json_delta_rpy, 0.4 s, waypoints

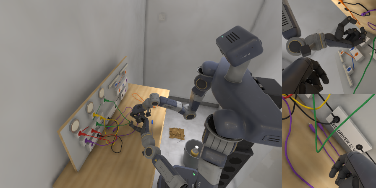R 481 -164 54, 1 -14 -99, 100 6 0, 11, tips 17 28 106, 18 66 108, 7 43 74, -10 40 66, -21 39 60. L 474 4 216, 92 -35 19, 35 94 0, 11, tips 18 -28 107, 17 -65 108, 6 -43 74, -10 -40 66, -21 -39 59. Base. Camera 302 626 878, 16 -79 -59, -98 -21 2

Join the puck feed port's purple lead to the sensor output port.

{"right": {"position": {"x": -3.3, "y": 0.8, "z": -53.1}, "rotation": {"roll": 0.0, "pitch": 0.1, "yaw": -0.5}, "grip": 0.07, "thumb": {"thumb_x": 0.1, "thumb_y": 3.9, "thumb_z": 0.3}, "index": {"index_x": 0.2, "index_y": -4.6, "index_z": -0.1}, "middle": {"middle_x": -1.0, "middle_y": 0.0, "middle_z": 0.0}, "ring": {"ring_x": -0.2, "ring_y": 0.0, "ring_z": 0.6}, "little": {"little_x": -0.2, "little_y": 0.1, "little_z": -0.6}}, "left": {"position": {"x": 0.0, "y": 0.1, "z": 0.0}, "thumb": {"thumb_x": 0.0, "thumb_y": 0.2, "thumb_z": 0.1}, "index": {"index_x": -0.1, "index_y": -0.1, "index_z": 0.0}, "middle": {"middle_x": 0.0, "middle_y": 0.0, "middle_z": 0.1}, "ring": {"ring_x": -0.1, "ring_y": -0.7, "ring_z": 0.0}, "little": {"little_x": 0.3, "little_y": 0.0, "little_z": 0.1}}}
